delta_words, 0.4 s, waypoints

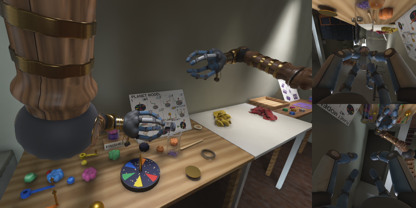R 189 62 770, -95 26 -15, -2 -56 -83, 59, tips 0 -39 179, 39 0 179, 0 39 179, -39 0 179. L 31 337 632, 96 16 23, -27 71 65, 37, tips 0 29 179, 29 0 179, 0 -27 178, -27 0 178. Base. Camera 516, 1 33 94, 100 -4 0

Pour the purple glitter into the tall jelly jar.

R right 0 close 1t500501501i500500500m500499500r500500500 L right 1 up 13 tipnear 1 close 15t501490495i484500493m501513494r511501495 B500500500
